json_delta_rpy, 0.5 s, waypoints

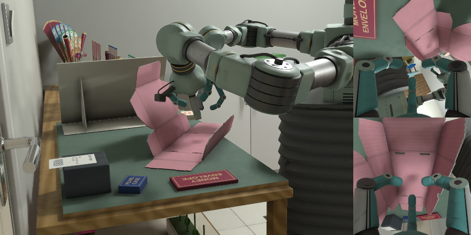R 494 -37 116, 10 13 -99, -86 50 -2, 44, tips 0 -30 132, 26 15 133, -26 15 133. L 429 278 192, 2 -61 -79, 99 -7 8, 44, tips 0 30 132, 26 -15 133, -26 -15 133. Base. Camera 90 1405 439, 32 -92 -23, -95 -32 -4

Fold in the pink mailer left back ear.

{"right": {"position": {"x": -0.3, "y": 0.3, "z": 0.0}, "thumb": {"thumb_x": 0.0, "thumb_y": 0.5, "thumb_z": 0.2}, "index": {"index_x": 0.3, "index_y": 0.1, "index_z": 0.1}, "middle": {"middle_x": -0.3, "middle_y": 0.1, "middle_z": 0.1}}, "left": {"position": {"x": 82.7, "y": 18.9, "z": -16.5}, "rotation": {"roll": 28.8, "pitch": 5.1, "yaw": 24.3}, "thumb": {"thumb_x": 0.0, "thumb_y": 0.1, "thumb_z": 0.0}, "index": {"index_x": -0.1, "index_y": 0.2, "index_z": -0.2}, "middle": {"middle_x": -0.2, "middle_y": -0.2, "middle_z": 0.1}}}
